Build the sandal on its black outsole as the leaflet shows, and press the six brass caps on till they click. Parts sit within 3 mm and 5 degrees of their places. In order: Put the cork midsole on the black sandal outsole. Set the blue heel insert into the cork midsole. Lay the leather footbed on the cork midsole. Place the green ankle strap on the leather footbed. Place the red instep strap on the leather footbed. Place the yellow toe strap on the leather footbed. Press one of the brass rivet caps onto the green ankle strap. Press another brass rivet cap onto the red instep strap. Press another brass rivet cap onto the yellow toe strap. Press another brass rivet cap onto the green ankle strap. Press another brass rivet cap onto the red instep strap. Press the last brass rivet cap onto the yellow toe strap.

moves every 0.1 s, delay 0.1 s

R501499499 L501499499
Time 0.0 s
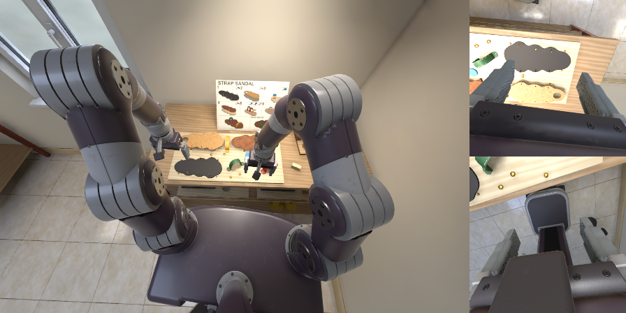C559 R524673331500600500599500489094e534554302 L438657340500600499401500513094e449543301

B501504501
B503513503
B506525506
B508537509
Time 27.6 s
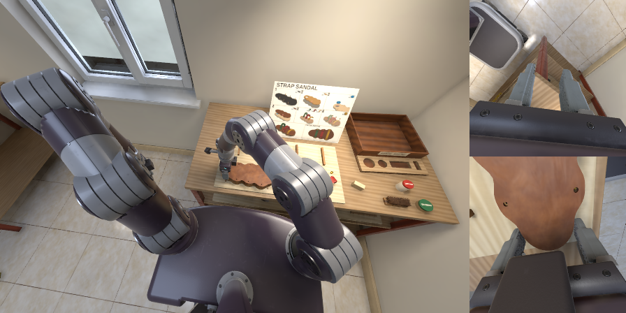C559 R489703346499600499488499401076e511587315 L411676321500600500457500590038e427553302

hold
R501500499
R501502499
R501503499
hold
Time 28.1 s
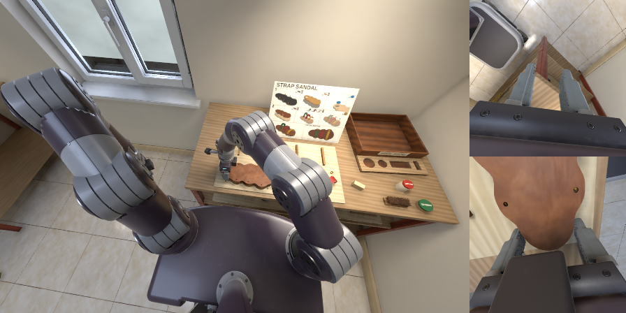C559 R489704346499600499488499401076e511588316 L411676321500600500457500590038e427553303

R500500500
hold
hold
hold
R501499499500500500509
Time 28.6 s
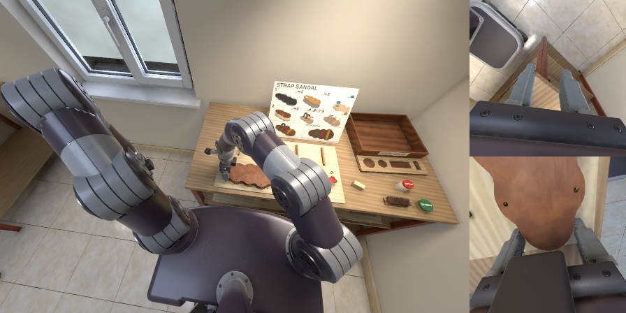C559 R489704347500600499488499401076e511589316 L411676321500600500457500590038e427553303

hold
R501500499
R501501499500500500509
R501501498500500500509
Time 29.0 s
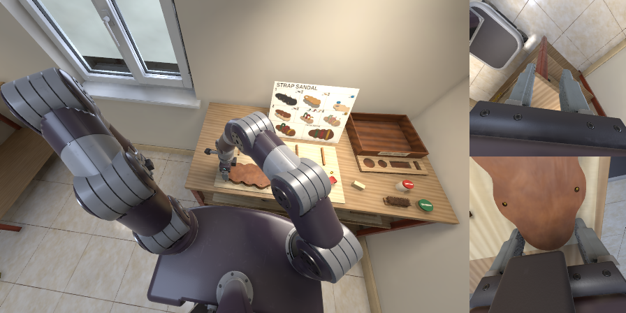C559 R489704347500600499488499401079e511589316 L411676321500600500457500590038e427553303

R501502498
R501503499500500500509
R501503499
R501502499
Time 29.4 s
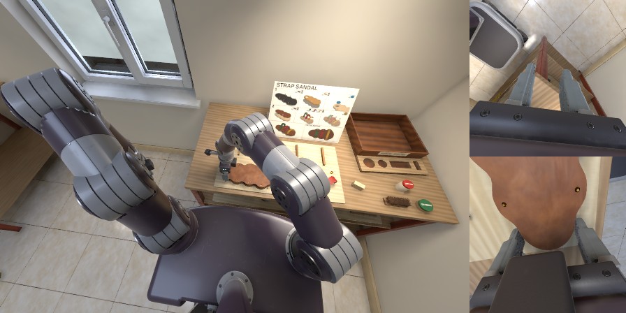C559 R489706346500600499488499401080e510590316 L411677321500600500457500590038e427553302

R501501499500500501509
hold
hold
hold
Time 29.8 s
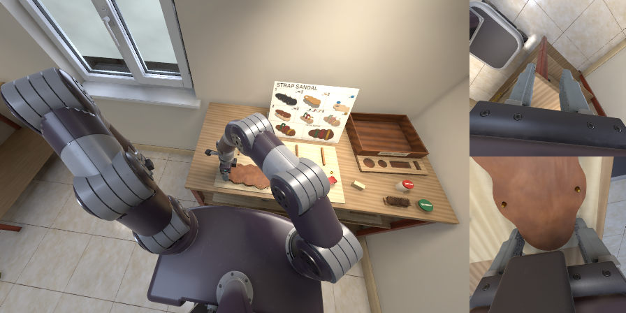C559 R489706347499600499488499401080e511590316 L411676321500600500457500590038e427553303

hold
R501500499500500500514
hold
R500499499
hold
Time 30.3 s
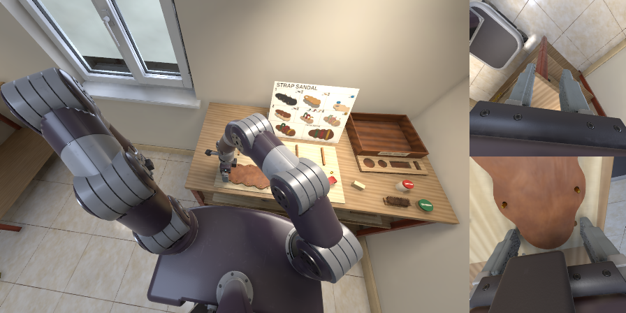C559 R489706346499600499488499401094e511590316 L411676321500600500457500590038e427553303

hold
hold
R507488499
R515478498500499500500
R530477496500495500500
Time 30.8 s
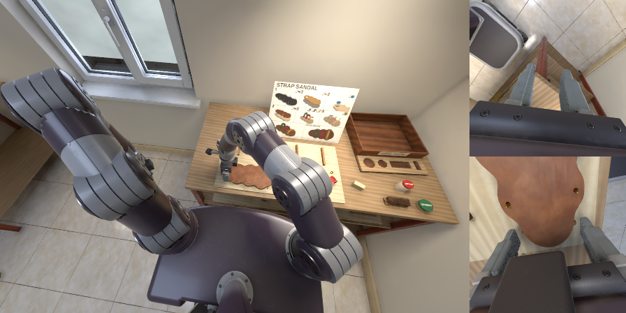C559 R491703346499600499488499401094e512588316 L411677321500600500457500590038e427553302

R545480495500492500485e525472503 Le500500499
R554483494500490500500
R557486494500489499483
R557489493500489499500
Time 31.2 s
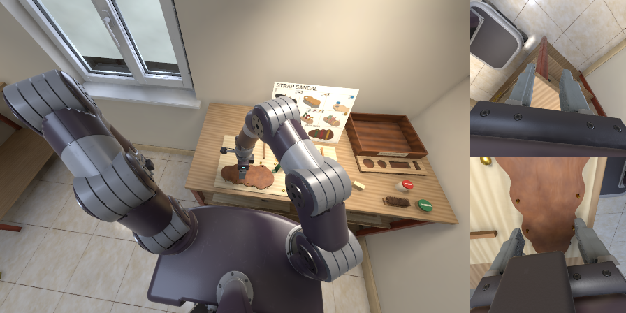C559 R510696345499600500501500400065e522577317 L411677321500600500457500590038e427554302

R557490493500490499487
R558491493500490499500
R558492493500490499497
R558493494500490499500
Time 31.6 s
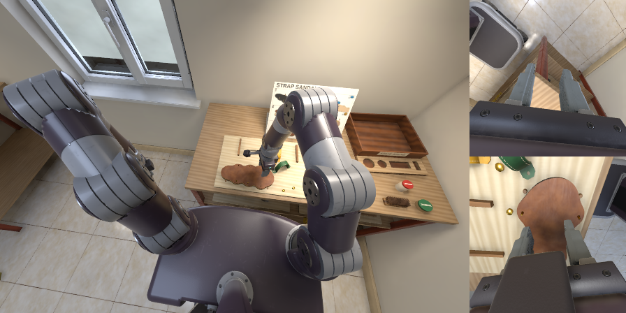C559 R535691343499600500517500401046e539570317 L411677321500600500457500590038e427554302

R557494493500490499500
R552496494500491499500
R545499495499493499500
R534501496
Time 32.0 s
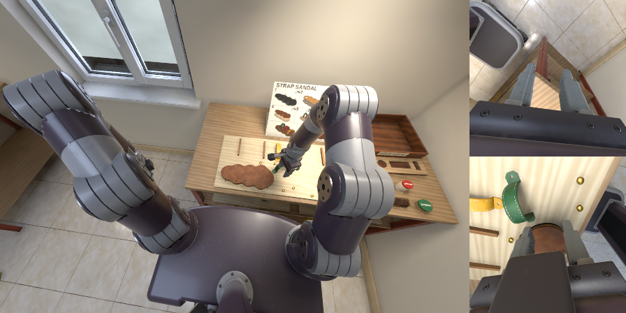C559 R558689341499600500531501405046e555567316 L410677321500600500457500590038e427554302

R523502497500499499500
R512501498
hold
hold
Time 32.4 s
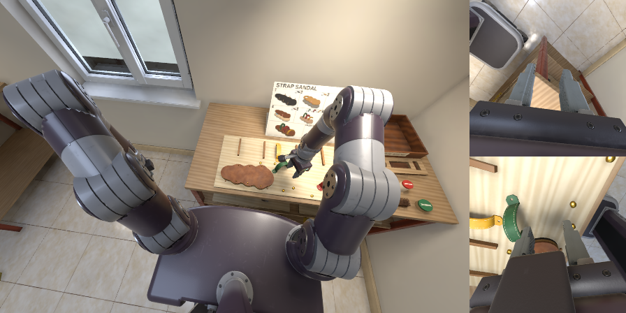C559 R567690340499600500533500405046e563568315 L410677321500600500457500590038e427554302

R501500499
R501498500
R498491504
R495485511500499500500
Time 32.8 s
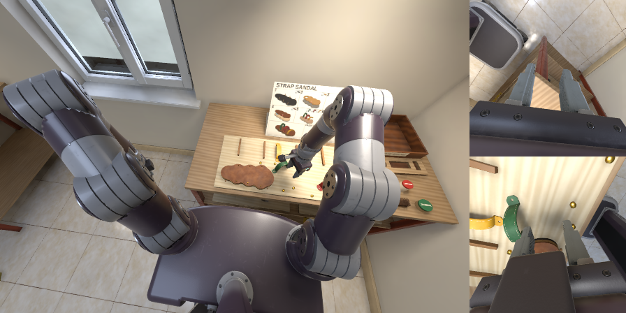C559 R567689341500600500532500405046e563568315 L410677321500600500457500590038e427554302

R490492522500497500500e496496498 Le498499503
R486503531500496500500
R487509527500496500500
R492510518
